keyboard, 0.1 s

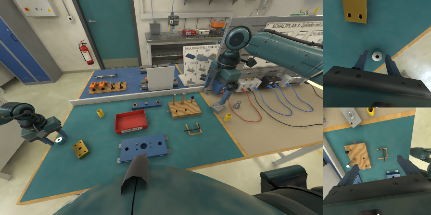R 229 287 379, -1 100 1, 25 1 -97, 110. L -511 488 265, 0 100 1, -76 1 -65, 48. Base. Head -10 45. Camera 520, 0 71 71, 100 0 0

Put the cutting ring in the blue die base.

L> x40
